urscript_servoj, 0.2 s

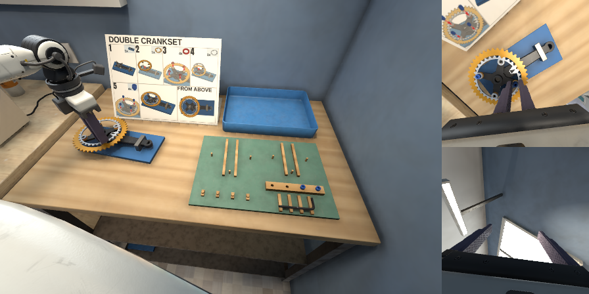R joints 167 -6 147 8 88 57 -124, 385 -15 1883, 63 71 32, 44 2 -90, 128. L joints 96 85 -101 89 -90 85 -10, 394 548 931, 0 0 -100, -24 -97 0, 19. Torso joints 391. Base. Head 22 48. Camera 143 30 1359, 62 26 -74, 38 -92 0
servoj([2.9146, -0.1100, 2.5713, 0.1434, 1.5406, 1.0005, -2.1725]) # right
rq_move(0) # right
servoj([1.6704, 1.4873, -1.7609, 1.5606, -1.5653, 1.4845, -0.1688]) # left
rq_move(217) # left
set_torso([0.391])
set_base([0.000, 0.000, 0.0000])
set_head([0.3915, 0.8362])

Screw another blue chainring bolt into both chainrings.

servoj([1.6459, 1.4927, -1.7345, 1.5690, -1.5716, 1.4814, 0.2799]) # left
set_base([0.000, 0.000, 0.0003])
